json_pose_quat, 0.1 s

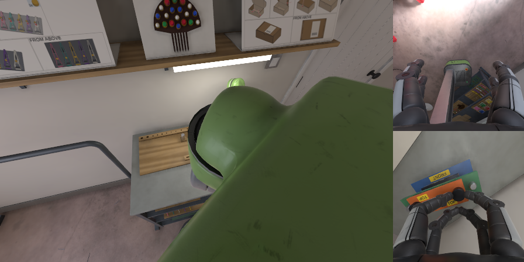R 220 -761 953, 0 0 -100, 100 6 0, 18, tips 17 -17 146, 18 18 146, -18 5 146, -18 -4 146. L 47 569 1060, 0 0 -100, 100 -9 0, 126, tips 18 74 147, 18 -74 147, -18 -74 147, -18 74 147. Base. Head -60 52. Camera 69 -68 1666, 31 -54 -79, -87 -50 0
{"right": {"position": [0.220, -0.761, 0.953], "rotation": [0.001, 0.684, 0.730, 0.000], "gripper": 0.018, "thumb": [0.017, -0.017, 0.146], "index": [0.018, 0.018, 0.146], "middle": [-0.018, 0.005, 0.146], "ring": [-0.018, -0.004, 0.146]}, "left": {"position": [0.047, 0.569, 1.060], "rotation": [0.000, 0.739, 0.674, -0.003], "gripper": 0.126, "thumb": [0.018, 0.074, 0.147], "index": [0.018, -0.074, 0.147], "middle": [-0.018, -0.074, 0.147], "ring": [-0.018, 0.074, 0.147]}, "base": [0.000, 0.000, 0.000], "head": [-1.049, 0.901]}

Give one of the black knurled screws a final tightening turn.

{"right": {"position": [0.221, -0.761, 0.954], "rotation": [0.000, 0.687, 0.727, 0.000], "gripper": 0.004, "thumb": [0.019, 0.009, 0.133], "index": [0.015, -0.017, 0.126], "middle": [-0.018, -0.030, 0.121], "ring": [-0.018, 0.032, 0.120]}, "head": [-1.051, 0.901]}
